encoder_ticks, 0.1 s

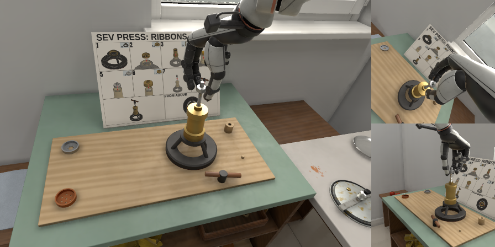R joints 16 28 85 10 38 -42, 761 -133 241, -2 -1 -100, 100 6 -2, 35, tips 21 38 176, 34 94 178, 9 95 177, -14 57 94, -30 56 85. Torso joints 531. Camera 343 163 559, 64 -40 -65, -46 -88 10
2225,2370,3019,2159,2484,1568,35,21,38,176,34,94,178,9,95,177,-14,57,94,-30,56,85,531

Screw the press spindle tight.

2255,2403,2969,2263,2586,1305,35,21,38,176,34,94,178,9,95,177,-14,57,94,-30,56,85,531
